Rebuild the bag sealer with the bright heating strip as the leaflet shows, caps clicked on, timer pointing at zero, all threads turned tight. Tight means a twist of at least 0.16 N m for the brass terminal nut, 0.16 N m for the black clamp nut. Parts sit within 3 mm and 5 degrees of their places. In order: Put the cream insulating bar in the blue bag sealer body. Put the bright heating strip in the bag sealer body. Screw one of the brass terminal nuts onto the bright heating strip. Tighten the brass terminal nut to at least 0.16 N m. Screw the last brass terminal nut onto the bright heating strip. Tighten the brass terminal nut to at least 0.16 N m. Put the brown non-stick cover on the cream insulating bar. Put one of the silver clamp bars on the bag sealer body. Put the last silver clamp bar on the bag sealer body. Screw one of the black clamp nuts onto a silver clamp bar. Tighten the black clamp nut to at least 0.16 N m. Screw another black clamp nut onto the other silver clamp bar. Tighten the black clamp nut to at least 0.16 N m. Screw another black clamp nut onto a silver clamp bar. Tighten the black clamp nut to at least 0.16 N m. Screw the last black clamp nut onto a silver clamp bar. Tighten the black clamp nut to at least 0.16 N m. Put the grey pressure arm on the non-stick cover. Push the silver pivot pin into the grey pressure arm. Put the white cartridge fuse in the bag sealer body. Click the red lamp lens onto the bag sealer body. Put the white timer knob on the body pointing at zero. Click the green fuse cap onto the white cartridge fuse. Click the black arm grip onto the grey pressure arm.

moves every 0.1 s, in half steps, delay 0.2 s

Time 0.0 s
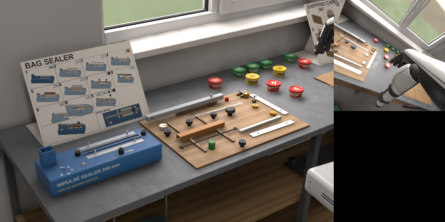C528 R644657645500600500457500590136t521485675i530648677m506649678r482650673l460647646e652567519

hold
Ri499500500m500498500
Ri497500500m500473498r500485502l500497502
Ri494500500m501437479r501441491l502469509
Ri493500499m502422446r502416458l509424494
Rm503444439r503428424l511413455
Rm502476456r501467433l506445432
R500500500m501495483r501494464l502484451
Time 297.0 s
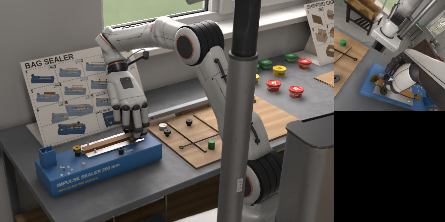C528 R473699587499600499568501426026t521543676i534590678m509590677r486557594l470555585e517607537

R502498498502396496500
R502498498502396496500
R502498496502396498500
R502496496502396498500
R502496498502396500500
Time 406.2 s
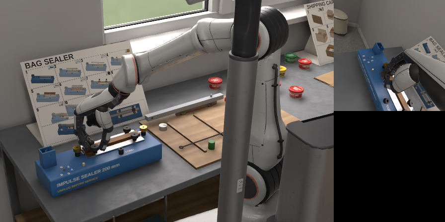C528 R444699567501600500403501525025t521544677i534590678m508590677r486557593l470555584e547588503

R502498502498440500500
R500498502498434500500
R500498502496422500500
R502500502496412500500
R502502502496404500500
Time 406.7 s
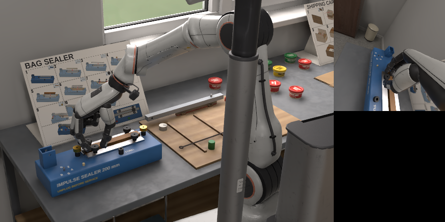C528 R444698567500600501406501466025t521544677i534590678m508590677r486557593l470555584e538591514

R502502502498400498500t500501500i500498500
R500502502498396496500t500505500i500494500m501496501
R500502500498398496500
R500502500496428496500t500505500i500494499m500496500
R500500500498472494500t500504500i499499500
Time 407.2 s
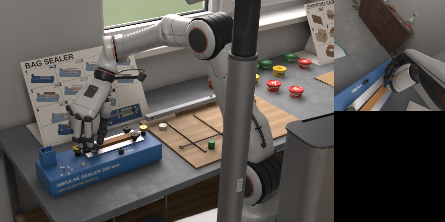C528 R444699568498600501473501404018t521547677i534586679m509587678r486557593l470555584e519603531

Rt500504499i499496499m500498499
Rt501509497i498493498m500495498r500501496l500501497
Rt501514495i498490497m500493497r500500496l501500496
R504500498500532500500r500500496l501501496
R504498498500574500500t501514496m500493498r500500496l501501496
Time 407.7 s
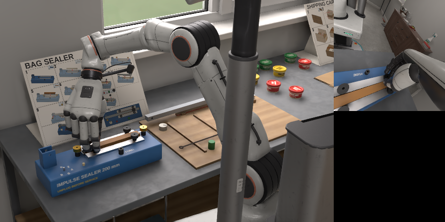C528 R444699568500600500485500401015t521549676i534585678m509585678r486557591l470556582e515606533

R506498498500596502500r500500496
R504498498500602502500r500501496l500501497
R504498498502602502500r500501496l500501497
R504498498502598504500
R506498498502590504500t503515496r499501496l500501497
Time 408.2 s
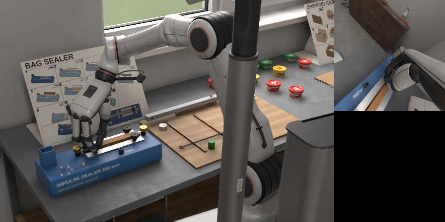C528 R444699567502600499417502444014t520549676i534583678m509584678r486558585l470558577e532594521

R504498498502582504500
R504500498504570502500r499501497l500501497
R504500498504560502500
R502500498504552502500r500502499
R504500498504546500500
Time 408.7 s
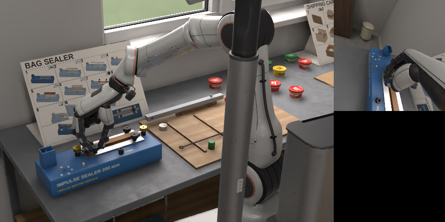C528 R444699567501600498400501508013t520549676i534584678m509584678r486559581l469559573e544589505

R502500498502540500500
R502500498502536500500t504514496r499502499
R502500498502534500500
R502500498502530500500
R502500498502530500500
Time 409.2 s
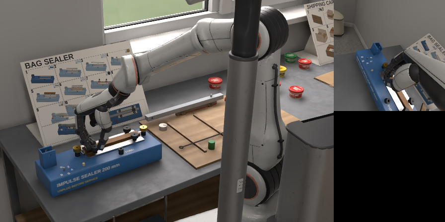C528 R444699567501600499413501550013t520550676i534584678m509584678r485561580l469559572e549588500

R502500498500532500500
R502500498500532500500
R502500498502534498500
R502500498502538498500
R502500498500546498500
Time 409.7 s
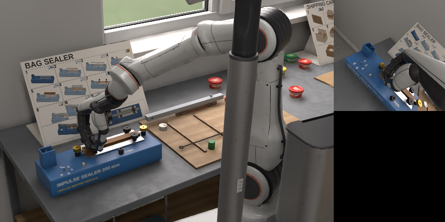C528 R444699567500600499432501574013t520550676i534584678m509584678r485561579l469559572e549588499

R502500498500556498500
R500500498502564498500
R500500500502576498500
R500500500500588498500
R500500500500594498500
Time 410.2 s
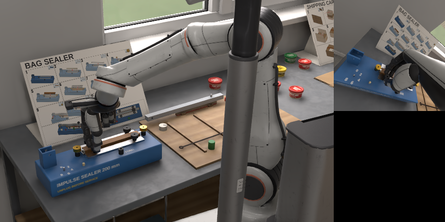C528 R444699567500600499482501598013t521550676i534584678m509584678r485561579l469559572e541589501

R500500500500596496500
R500500502500602496500
R500500502500604496500
R500502502498604498500
R500502502498606498500
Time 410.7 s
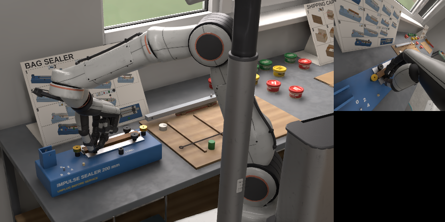C528 R444699567499600500568500573013t521549676i534584678m509584678r485561579l469559572e517597508

R502500502498604498500
R502502502496604498500
R502502502496604500500
R502500502498604500500
R504500502498604500500
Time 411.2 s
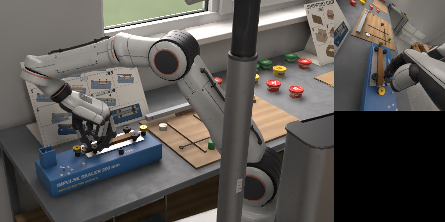C528 R443699567500600501600500493013t520550676i534584678m509584678r485561579l469559572e500611523

R504500502498602502500
R504500502498598502500
R504500502498594504500t504513496m499494497
R504500500496568504500t502506498i499496499m500497499
R504498500496532504500t500499500i500501500m501500500l500500501
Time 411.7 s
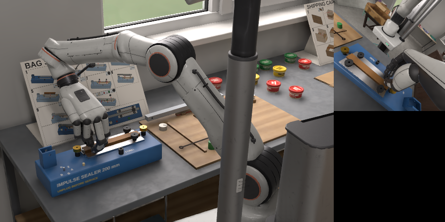C528 R443699567502600501553500415013t520550676i534584678m509584678r485561579l469559572e504614534

Rm501501500l500500501
Rt500499500i500502500m500502500l501500500
Rt500498500i500502500m500502500l501500500
Rt500497500i500503500m500504500
Rt501495500i500505500m500505500r500500504l500500503
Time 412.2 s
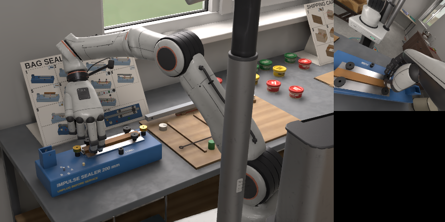C528 R444699568500600500533500406017t520547677i534586679m509586678r485561579l469559572e506612535

Rt501497500i500503500r501497508l501497507
Rm500501500r500498505l501498505
Rt501500500r500497508l501498507
Rr500498506l501499506
Rr500498506
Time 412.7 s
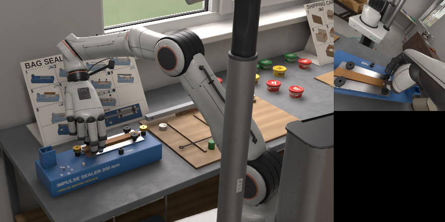C528 R444699568500600499533499406026t520543676i534590679m509591678r486559586l469557578e506612535

Rr500500503
Rr500500502
hold
R502498500500476500500l500500501
R502498500500438500500
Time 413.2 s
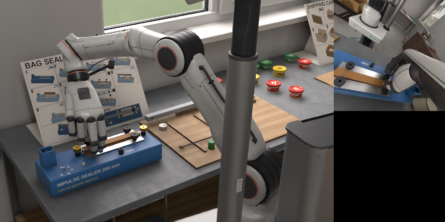C528 R444699568500600499533499406026t521543676i534590679m509590678r486557593l470556584e506612535

R500498496502414500500
R500498496502404500500
R500498496502400498500
R502498496502396498500
R502498496502394498500
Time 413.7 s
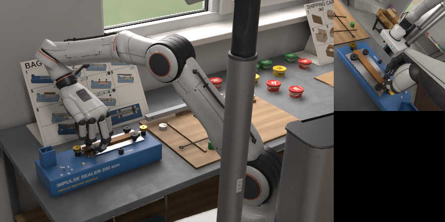C528 R443699568498600499589501454026t521543676i534590679m509590678r486557594l469556585e500614528

R502496498502396498500
R502498498502394498500
R502496496504396498500
R502496496502396500500
R504496496502396500500
